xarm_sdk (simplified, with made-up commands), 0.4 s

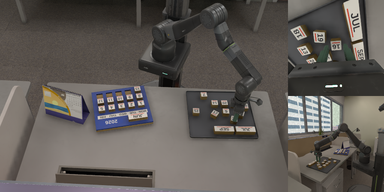R 403 531 56, 0 0 -100, 99 14 0, 42. Base. Camera 1607 509 1448, -61 -25 -75, -39 92 1
arm.set_servo_cartesian([402.9, 531.2, 56.0, -179.9, 0.0, 98.2])
arm.set_gripper_position(327)
base.move(0.0, 0.0, 0.0)

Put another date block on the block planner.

arm.set_servo_cartesian([403.0, 530.0, 48.4, -179.9, 0.0, 98.2])
